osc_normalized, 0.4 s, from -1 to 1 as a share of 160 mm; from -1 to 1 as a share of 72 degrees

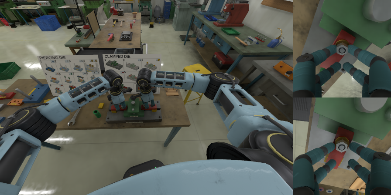R 463 -129 105, 1 -8 -100, 99 12 0, 24, tips 18 -20 131, 19 21 131, -19 20 131, -19 -20 130. L 492 46 104, -2 8 -100, -96 -26 0, 15, tips 19 16 130, 19 -16 131, -19 -9 128, -19 9 129. Base. Camera 127 -22 623, 59 -17 -79, -28 -96 0

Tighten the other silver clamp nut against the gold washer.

[0.051, 0.026, 0.001, 0.003, -0.003, 0.357, 0.78, 0.000, 0.018, -0.011, 0.000, -0.042, -0.018, 0.000, -0.039, -0.019, 0.000, 0.038, -0.017, 0.098, -0.031, -0.004, -0.007, 0.003, -0.636, 0.71, 0.009, 0.022, 0.005, 0.000, -0.037, 0.011, 0.000, 0.001, -0.007, 0.000, 0.000, -0.002, 0.000, 0.000, 0.000]
